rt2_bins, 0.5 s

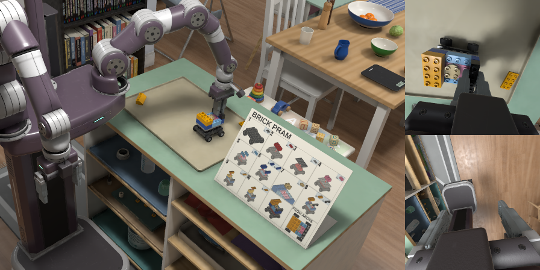R 348 -220 267, 0 0 -100, 0 -100 0, 94. L 211 587 104, -1 0 -100, 11 99 0, 15. Base. Camera 1258 -732 1283, -51 60 -61, 70 70 11

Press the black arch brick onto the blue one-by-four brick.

0 128 128 128 128 128 128 0 128 128 125 128 128 128 254 128 128 128
